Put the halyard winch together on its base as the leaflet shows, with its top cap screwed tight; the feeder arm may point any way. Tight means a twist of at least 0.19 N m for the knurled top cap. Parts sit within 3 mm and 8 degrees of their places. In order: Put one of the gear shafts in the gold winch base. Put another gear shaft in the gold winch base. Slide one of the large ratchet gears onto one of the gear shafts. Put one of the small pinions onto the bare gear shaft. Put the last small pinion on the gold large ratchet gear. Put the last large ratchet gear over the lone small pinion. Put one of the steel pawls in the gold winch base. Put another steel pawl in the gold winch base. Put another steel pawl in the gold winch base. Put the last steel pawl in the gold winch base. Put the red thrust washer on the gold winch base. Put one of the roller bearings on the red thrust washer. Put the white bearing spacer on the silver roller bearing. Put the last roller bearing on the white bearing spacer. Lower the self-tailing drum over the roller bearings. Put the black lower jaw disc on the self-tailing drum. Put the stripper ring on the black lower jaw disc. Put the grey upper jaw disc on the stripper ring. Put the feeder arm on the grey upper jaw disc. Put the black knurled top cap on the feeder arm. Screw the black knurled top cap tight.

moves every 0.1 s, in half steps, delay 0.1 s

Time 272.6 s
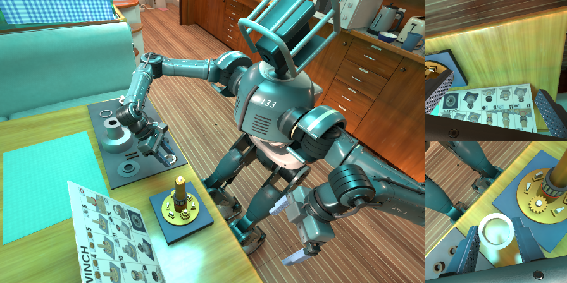C543 R478658390557582493488500401043e448609469 L552634316466594498507501400110e641609321

R538428409e523464408
R537440411498498499500e529470409
R536454417
R525484441
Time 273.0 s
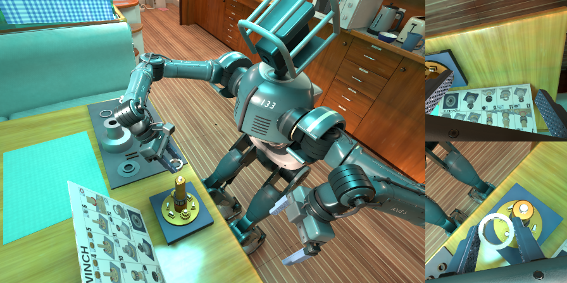C543 R486642371557582494490500401043e453601449 L552634316466594498507501400110e641610321

R514508466
R502514488
hold
hold
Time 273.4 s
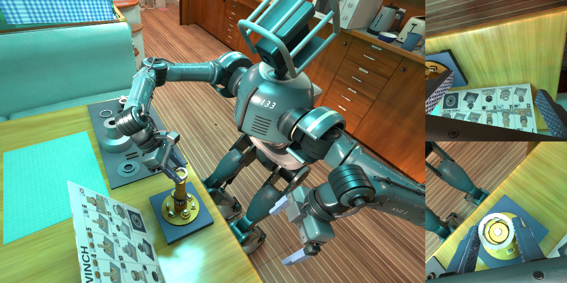C543 R490641362557582494490500401043e457600441 L552634316466594498507501400110e641610321

R500500500
hold
R500504500
R500510500
R500512500
